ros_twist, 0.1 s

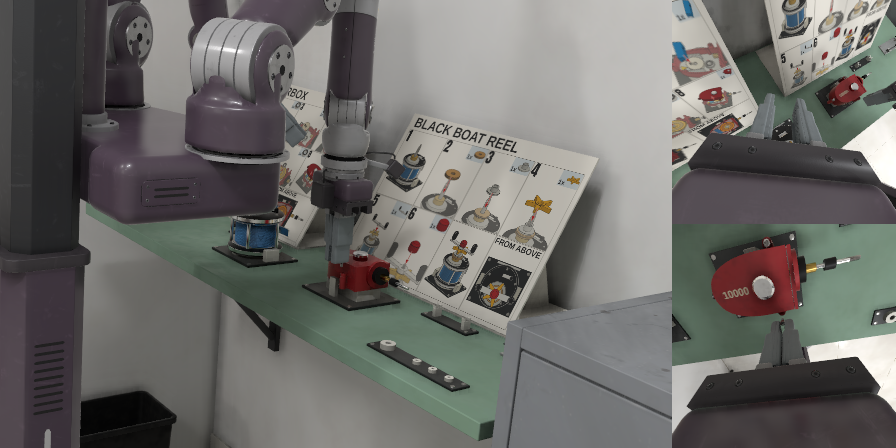R 336 -53 83, 2 0 -100, -2 -100 -1, 6. L 427 210 217, 54 -46 -71, -65 -76 0, 28. Base. Camera -615 -1272 511, 59 77 -24, 80 -59 8

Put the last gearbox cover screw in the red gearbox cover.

right_twist: {linear: {x: 0.026, y: 0.009, z: -0.008}, angular: {x: -0.04, y: 0.19, z: 0.03}}
right_gripper: {position: 0.000}
left_twist: {linear: {x: 0.000, y: 0.000, z: 0.000}, angular: {x: 0.00, y: 0.00, z: 0.00}}
left_gripper: {position: 0.028}
cmd_vel: {linear: {x: 0.000, y: 0.000}, angular: {z: 0.00}}
